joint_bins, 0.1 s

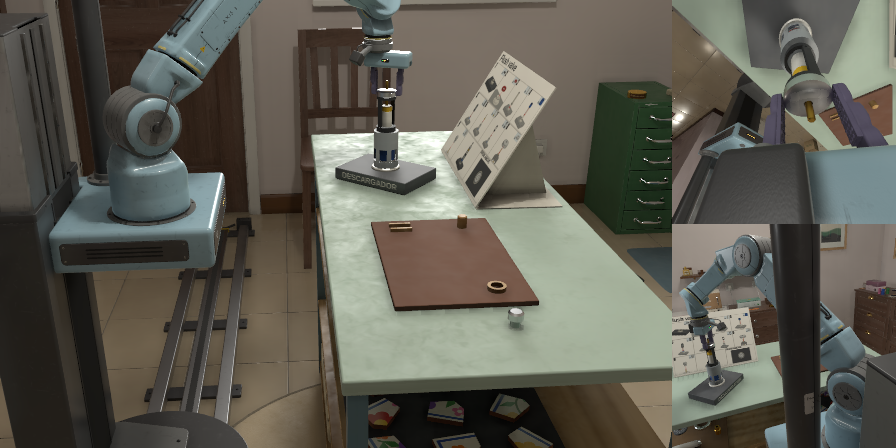R joints -33 40 7 79 -25 72 -46, 535 355 220, 0 0 -100, 92 -40 0, 47. Torso joints 539. Base. Camera 328 -1369 612, 6 92 -39, 100 -7 -1

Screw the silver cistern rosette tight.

128 129 128 125 128 131 128 164 128 128 128 128
